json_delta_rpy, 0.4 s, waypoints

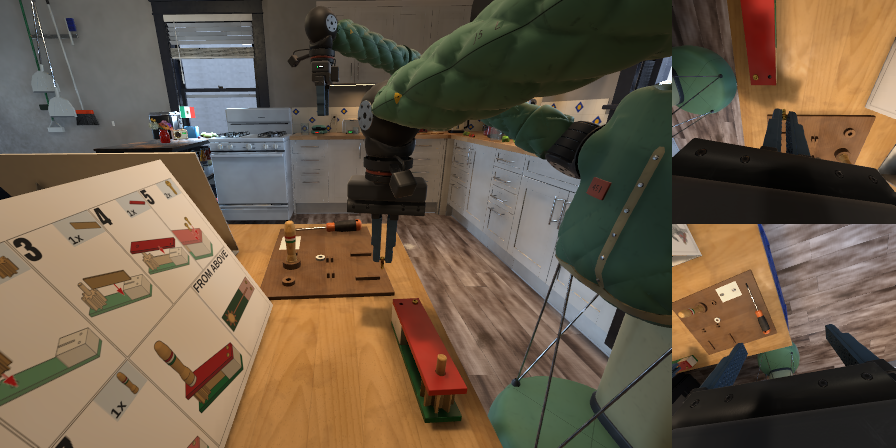R 802 -255 335, 0 0 -100, 0 -100 0, 110. L 666 221 117, 1 -1 -100, 99 -11 1, 8. Camera 714 663 327, 6 -94 -34, -100 -6 -1

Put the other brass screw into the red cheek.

{"right": {"position": {"x": 0.5, "y": 0.5, "z": -0.2}}, "left": {"position": {"x": -26.4, "y": 41.5, "z": -21.1}, "rotation": {"roll": 0.4, "pitch": 0.1, "yaw": 18.2}, "grip": 0.00}}
